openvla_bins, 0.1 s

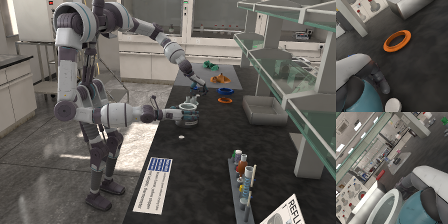R 116 -7 1643, 68 -15 72, 73 29 -62, 119, tips 22 -14 152, 30 129 154, 6 132 155. L 240 -131 2149, -3 92 38, -100 -5 5, 26, tips 24 -26 133, 25 -90 135, 8 -54 93. Base. Camera 1512, 3 -92 -39

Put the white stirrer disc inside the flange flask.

121 129 120 128 128 128 255 128 128 128 128 128 128 128 128 128 128 128 128 128 128 128 56 128 128 128 128 128 128 128 128 128 128 128 128
